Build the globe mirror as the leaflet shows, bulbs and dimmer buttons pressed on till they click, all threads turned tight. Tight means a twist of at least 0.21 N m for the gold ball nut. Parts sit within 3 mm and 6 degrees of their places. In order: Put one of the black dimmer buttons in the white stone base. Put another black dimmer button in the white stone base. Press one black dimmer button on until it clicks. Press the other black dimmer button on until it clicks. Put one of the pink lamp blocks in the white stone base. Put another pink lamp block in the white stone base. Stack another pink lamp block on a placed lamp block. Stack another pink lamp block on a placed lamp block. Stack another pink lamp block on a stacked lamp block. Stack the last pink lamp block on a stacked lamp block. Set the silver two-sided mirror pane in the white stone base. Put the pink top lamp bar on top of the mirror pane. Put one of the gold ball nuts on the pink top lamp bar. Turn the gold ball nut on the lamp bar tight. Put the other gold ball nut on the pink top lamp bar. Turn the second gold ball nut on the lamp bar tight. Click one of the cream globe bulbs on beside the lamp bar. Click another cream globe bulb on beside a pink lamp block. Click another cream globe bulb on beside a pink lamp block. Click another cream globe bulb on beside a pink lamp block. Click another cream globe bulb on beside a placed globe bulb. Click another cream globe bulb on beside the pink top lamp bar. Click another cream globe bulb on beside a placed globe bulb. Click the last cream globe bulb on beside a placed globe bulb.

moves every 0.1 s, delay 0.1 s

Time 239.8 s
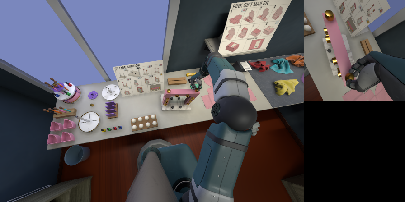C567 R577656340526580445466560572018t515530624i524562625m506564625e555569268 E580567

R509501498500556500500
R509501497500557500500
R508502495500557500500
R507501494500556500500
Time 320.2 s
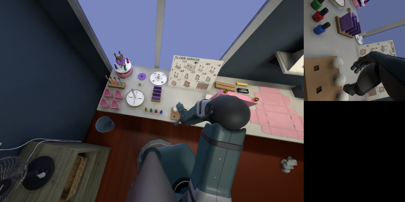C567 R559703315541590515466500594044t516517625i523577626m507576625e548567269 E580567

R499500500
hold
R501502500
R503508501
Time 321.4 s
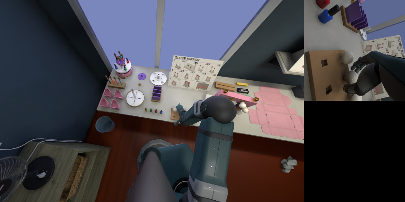C567 R562716317542590514468500595044t516517625i523577626m507576625e551579274 E580567

Rt499506500i500494500m500496501
hold
Rt500505500i500494500m500495500
Rt500505500i500494500m500494500
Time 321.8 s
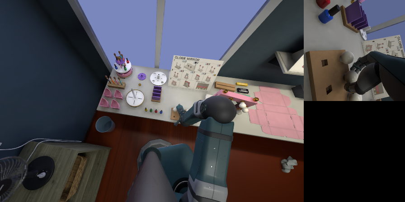C567 R562715317542590514468500595035t515522625i523571626m507573626e551579274 E580567

Rt500500499i500499500m500494500
Rm500497500
Rt501508499i500496499m500498499
Rt501515497i500493498m500496497
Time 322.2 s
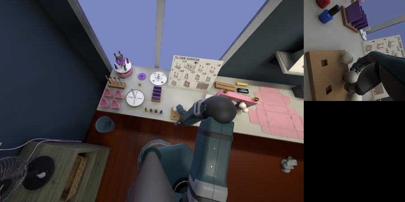C567 R562715317542590514468500595033t515521624i524570626m507568626e551579274 E580567

R500498500
R500490500m500495498
R501480500500501500500t501512498i499494499
R503470499501503502500
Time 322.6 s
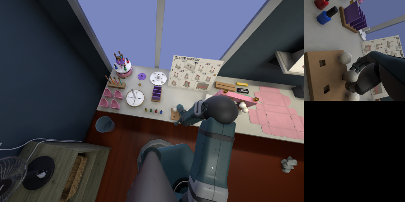C567 R562712317542590514468500595029t515524624i524569625m507569625e551577273 E580567

R507464499502506504500i499493499
R519467497504517511500
R531473495507528518500t501513497m499494498
R538479493509533521500
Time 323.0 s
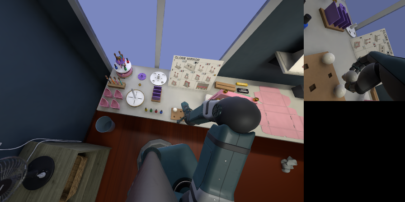C567 R568698316533594511488493599029t515524625i524568626m507569625e553565266 E580567

R540482492510534522500t501514496i498493498
R540483491512534522500t502515496i498492498m500494498
R541483490513534521500t502516496m500493498
R541484490514534521500i499491498
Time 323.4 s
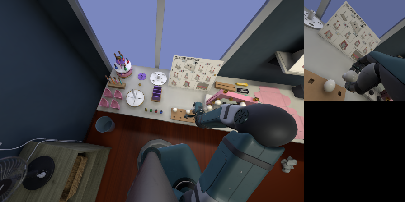C567 R585690313503598519548482586029t515524624i524569625m506568625e564558257 E580567

R541484490515533521500t501516496
R541484489516533521500
R541484488517533521500
R541484487518532521500
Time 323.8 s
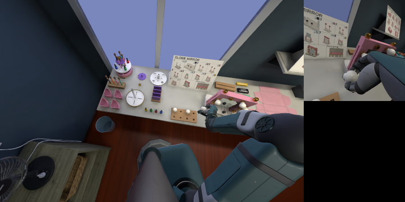C567 R602682310487589544588489546029t515524624i524568625m506568625e572555251 E580567

R540485487519532520500
R540485488521531520500
R540485488522531520500
R540485488522530520500
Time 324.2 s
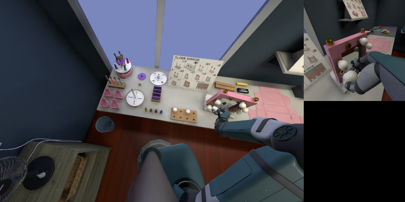C567 R617676307489570571599509506029t515524624i524568625m506568625e576555246 E580567

R539485490522528519500
R535487497520524517500
R530491506516518514500
R521495513509510509500
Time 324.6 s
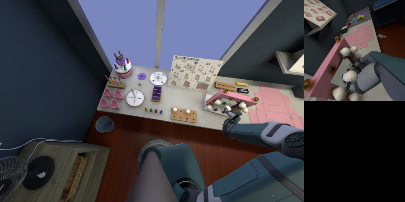C567 R635668307506541591587542475029t515524624i524568625m506568625e581555243 E580567

R512498516503503505500
R505500511
R501500503
hold
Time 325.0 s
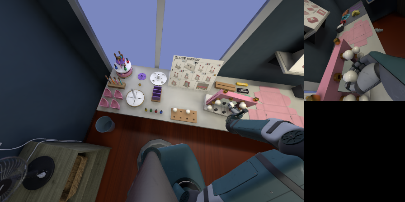C567 R638668312507539592584547474029t515524624i524568625m506568625e582556244 E580567

hold
hold
hold
R502500504500498496500
R503500509500496493500
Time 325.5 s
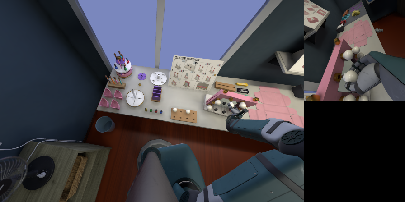C567 R638668312507539592586544475029t515524624i524568625m506568625e582557244 E580567

R503500510500497495500
R503500509
R502499505
hold
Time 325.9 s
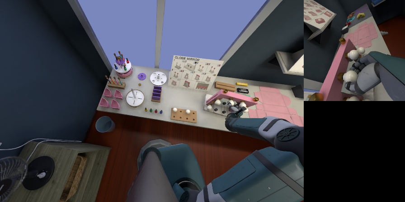C567 R639668316506539592589541477029t515524624i524568625m506568625e583559245 E580567

R500500500
hold
R500500500500500500500
R501500503
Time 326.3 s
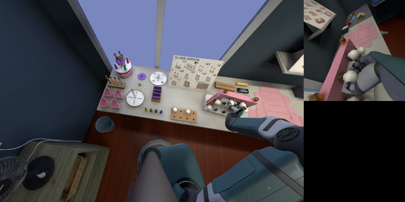C567 R639668316506539592589541478029t515524624i524568625m506568625e583559246 E580567

R501500505
R502500505501500501500
R502500505
hold
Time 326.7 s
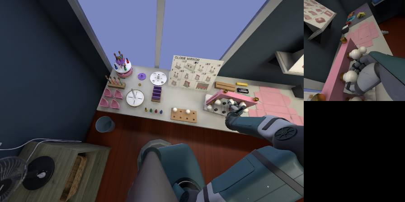C567 R640668318505538592588542478029t515524624i524568625m506568625e583560246 E580567

hold
R500500500
R499500497500500499500
hold
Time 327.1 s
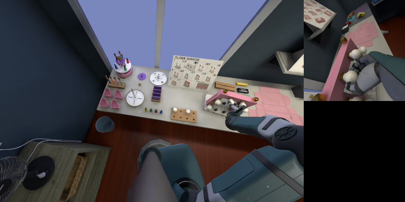C567 R639668317506538592588541478029t515524624i524568626m506568625e582560246 E580567

hold
Rt500512497i499493498m500496499
Rt500504499i500498499m500499499
Rt500499500i500501500m500501500
Rt500497500i500503500m500503500
Rt500495500i500505500m500505500
Rt500494500i499507500m500506500
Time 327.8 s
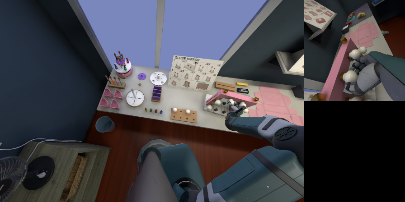C567 R639668317506538592588541478033t515522624i524570626m506570625e583560246 E580567

Rt500496500
Ri500502500
hold
hold
R500499498
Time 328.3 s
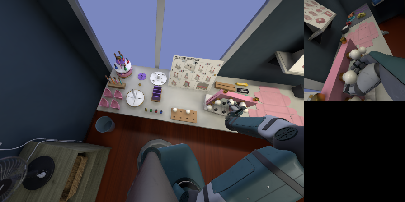C567 R639668317506538592588541478044t515517624i524576626m506576625e583559246 E580567

R499498494
R497496488499501500500
R490494479497499498500
R481492474493495494500
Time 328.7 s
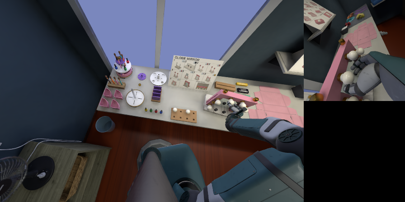C567 R637666311506540592589539477044t515517624i524576626m506576625e581556243 E580567

R468493485486486488500
R457496499480477483500
R451501507477472481500
R449506510477470480500
